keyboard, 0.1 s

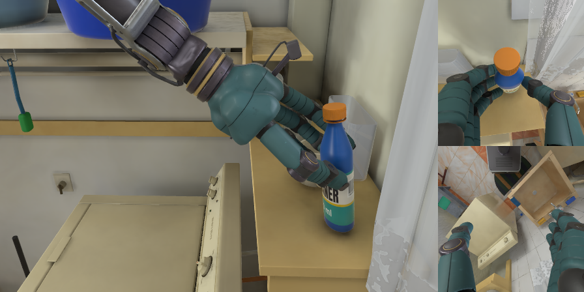R -312 193 -260, 0 100 0, 74 0 67, 202, tips 0 -119 232, 37 116 235, 0 116 235, -37 116 235. L 186 293 521, 80 59 -12, -15 0 -99, 60, tips 0 41 231, 37 -36 233, 0 -47 235, -37 -35 233. Camera 425, -1 44 90, 100 1 0

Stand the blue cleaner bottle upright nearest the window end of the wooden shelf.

R> a1 s1 L> a14 r4 s8 e3 x15 thumb 0 -3 0 index 0 1 1 middle 0 3 0 ring 0 2 0
